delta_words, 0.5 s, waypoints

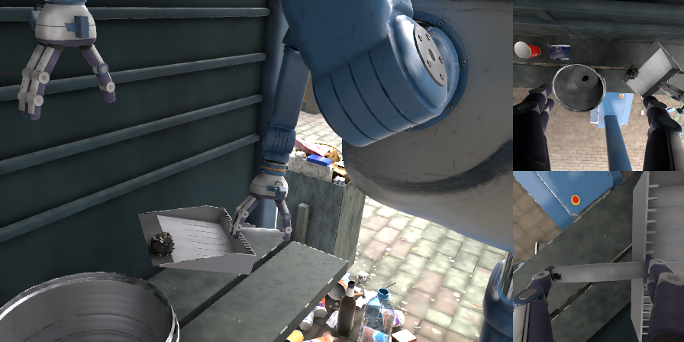R 54 564 1025, -11 96 -24, -92 -18 -33, 122, tips 0 -70 146, 12 69 147, -12 69 147. L -280 197 748, 0 100 0, 55 0 84, 126, tips 0 75 145, 12 -74 147, -12 -74 147. Camera 1235, 3 37 93, 100 -8 0

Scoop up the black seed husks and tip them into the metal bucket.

R left 62 up 78 near 46 tipaway 2 ccw 21 close 15t500526505i500477505m500479504 L near 1 tipaway 0
